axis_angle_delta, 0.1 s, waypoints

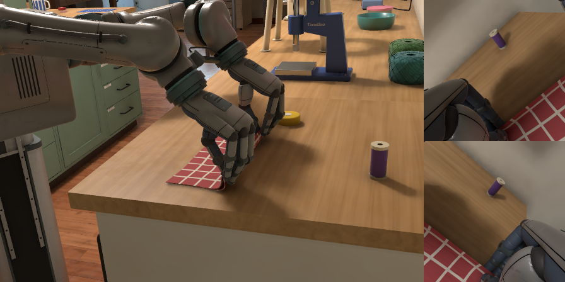R 611 162 25, 1 0 -100, 88 48 1, 0, tips 16 33 120, 21 48 119, 4 49 122, -13 52 120, -28 52 107. L 519 319 26, -1 0 -100, -88 -48 1, 0, tips 15 -38 122, 21 -52 120, 6 -54 123, -13 -52 120, -28 -52 107. Camera 1128 -291 354, -72 58 -37, 64 76 -6

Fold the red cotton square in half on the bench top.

right position: 0.2 0.1 0.1; rotation: -0.11 0.83 -0.55 0.8; gripper: 1.2; thumb: -0.1 -0.6 0.1; index: 0.0 1.8 0.4; middle: 0.0 1.8 0.1; ring: -0.1 2.1 0.1; little: -0.1 1.7 0.1
left position: 0.2 0.2 0.1; rotation: -0.68 0.72 0.11 0.5; gripper: 1.0; thumb: 0.0 0.9 -0.1; index: -0.1 -1.5 0.2; middle: -0.1 -1.8 0.1; ring: -0.1 -2.1 0.1; little: -0.1 -1.8 0.1
